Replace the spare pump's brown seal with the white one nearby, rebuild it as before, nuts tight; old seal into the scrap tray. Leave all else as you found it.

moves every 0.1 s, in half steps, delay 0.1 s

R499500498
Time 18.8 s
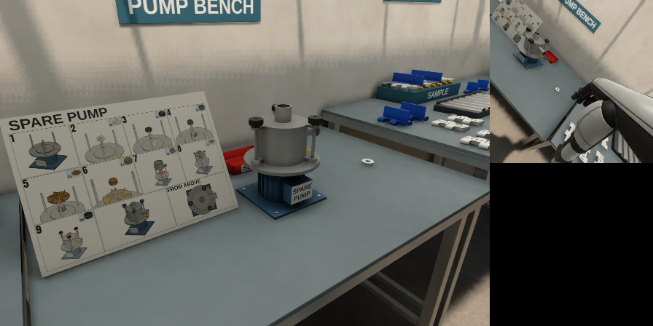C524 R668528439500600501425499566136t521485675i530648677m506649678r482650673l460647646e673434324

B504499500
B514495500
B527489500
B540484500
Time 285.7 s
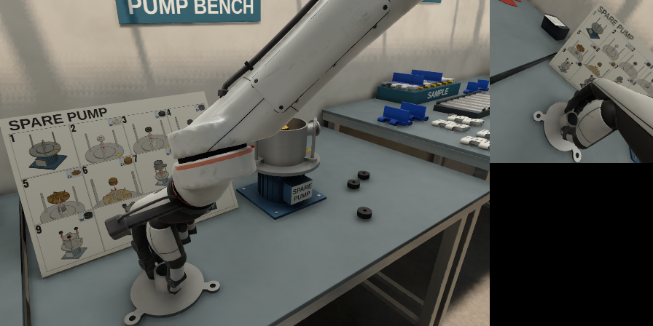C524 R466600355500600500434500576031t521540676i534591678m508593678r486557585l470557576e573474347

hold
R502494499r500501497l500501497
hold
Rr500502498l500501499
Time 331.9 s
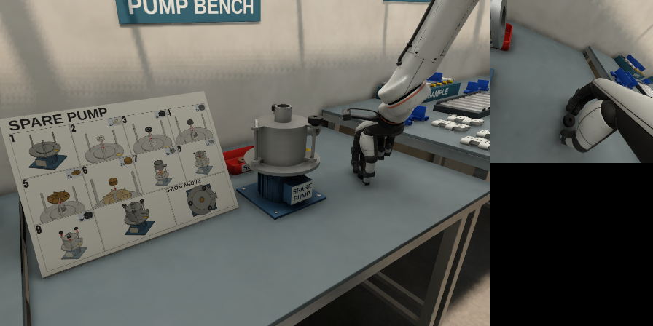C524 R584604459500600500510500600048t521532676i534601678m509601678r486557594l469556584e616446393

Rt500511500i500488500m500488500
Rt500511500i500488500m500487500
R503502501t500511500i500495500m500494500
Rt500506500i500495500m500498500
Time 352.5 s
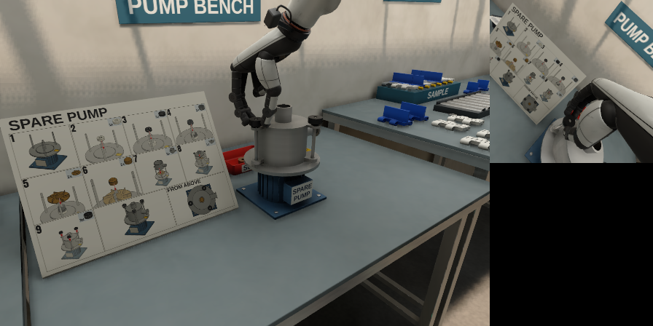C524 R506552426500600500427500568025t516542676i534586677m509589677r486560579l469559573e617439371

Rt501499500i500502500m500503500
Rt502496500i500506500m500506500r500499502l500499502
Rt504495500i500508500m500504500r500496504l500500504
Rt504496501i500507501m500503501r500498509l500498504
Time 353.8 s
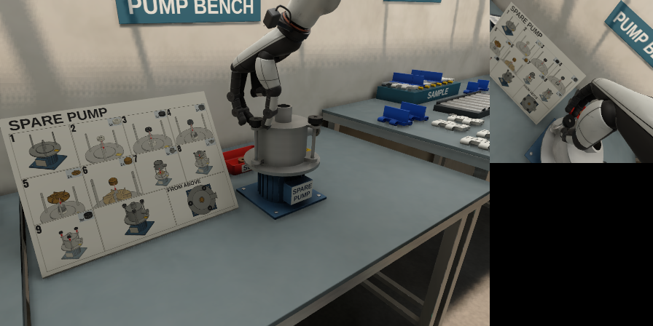C524 R506552426500600500427500569038t521537677i534596678m509596678r486557592l470556584e617439371

R502460499500498500500
R503448501500492500500
R511442513500484500500
R517448525498476501500
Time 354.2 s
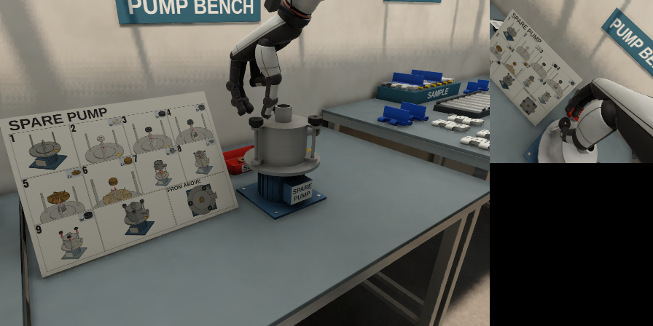C524 R506545426500600500426500567038t521537677i534596678m509596678r486557593l470556584e620438370

R525468541498472501500
R531488554498472501500
R533498562498472501500
R534502563500472500500
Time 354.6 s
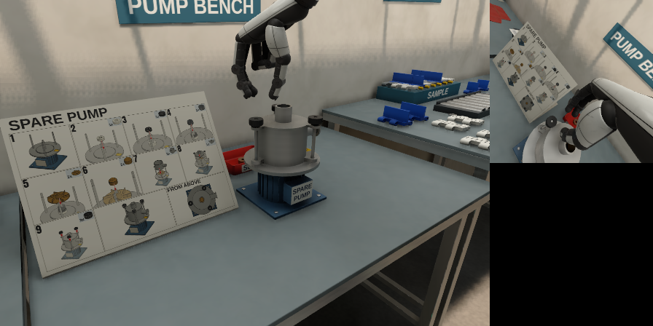C524 R510538434500600500414500551038t521537677i534596678m509596678r486557593l470556584e624437372

R537508564500472500500
R538510566498470501500
R536514567499470503500
R528528551501472502500
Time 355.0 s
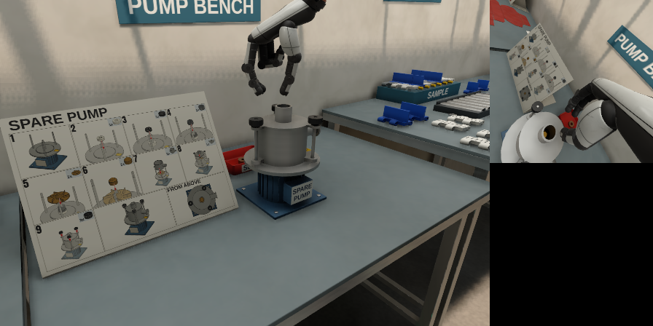C524 R517539448500600500405500532038t521537677i534596678m509596678r486557593l470556584e623439379

R519538529500478500500
R510542511500486500500
R506540504
R504532498
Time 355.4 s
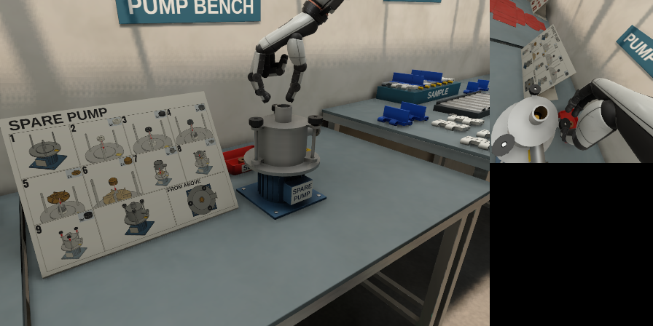C524 R521547456500600500401500516038t521537677i534596678m509596678r486557593l470556584e620442387

R501522497
R501510497
hold
hold
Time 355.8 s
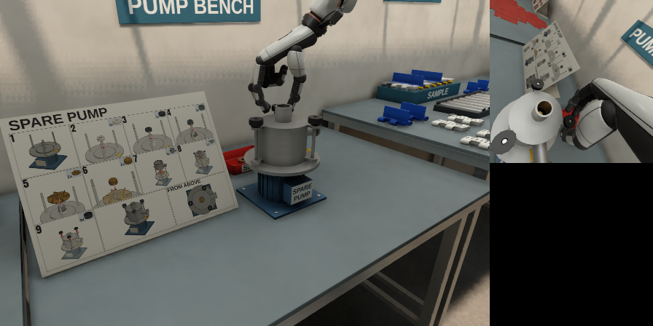C524 R521552456500600500401500516038t521537677i534596678m509596678r486557593l470556584e619443388

hold
R502498499500470500500
R502498499500442500500
R502498504500434500500
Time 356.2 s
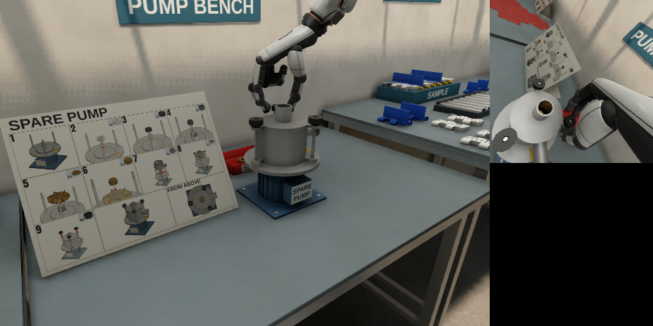C524 R521552455500600500400500507038t521537677i534596678m509596678r486557593l470556584e618444390

R503498501498456501500
hold
hold
Rt500503500i500498500m500497500
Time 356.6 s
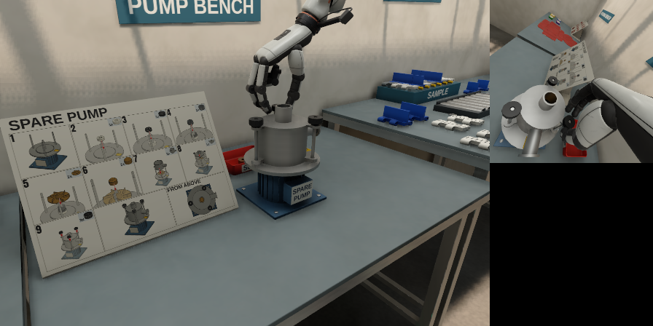C524 R521552456500600501403500475038t521537677i534596678m509596678r486557593l470556584e615449396

Rt500508500i500492500m500492500
Rt500512500i500488500m500488500
Rt500503499i500499499m500499499
Rt501510497i499499499m500498498r500500498l500500498
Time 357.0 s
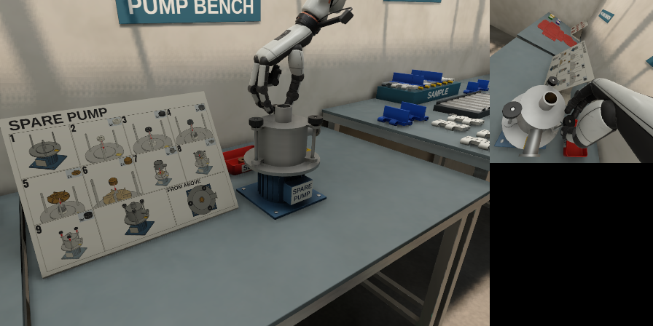C524 R521552456500600500403500476027t521541677i534589678m509589678r486557593l470556584e615449396

Rt502521492i499496497m500493495r500500496l500500496
Rt503527491i498490497m499490495r500500496l501500496
Rt502528491i499490497m499489495r500500496l501501496
Rt502526491i499492497r500500496l501501496
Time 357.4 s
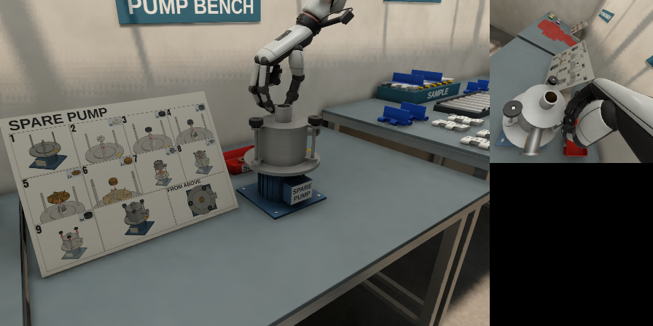C524 R522552456500600500403500476022t522544676i533587676m509589677r486557590l470556581e615449397

Rt502528490i499490497m500487495r500501496
Rr500501496l500501497
R499496498500504500500r499501496l500501497
R499496498500526500500r499501496l500501497
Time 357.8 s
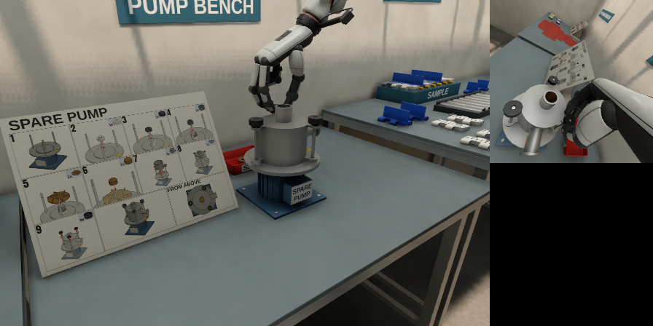C524 R522552456500600500403500476022t522544676i533586676m509588676r486558585l470557577e615449397

R498496496500554500500
R498496496502568499500i498491497r500501497l500501498
R497496499503560501500t506528491r500502498l500501498
R498496501503548501500
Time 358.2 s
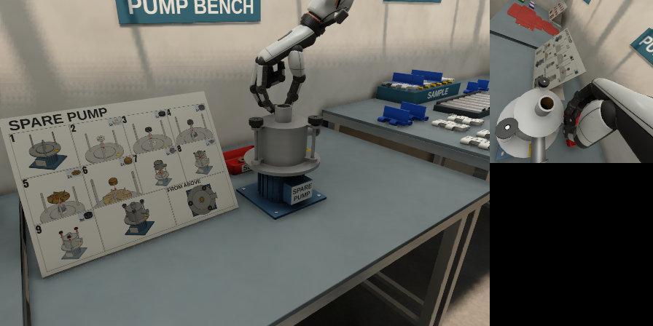C524 R521552456501600499400501507021t517544675i533585676m509589677r486559581l469559574e618444390

R500496500503540501500t509529491i499493498r499502499
R501498502504540498500
R501498502504538498500t510529491
R501498502502538499500
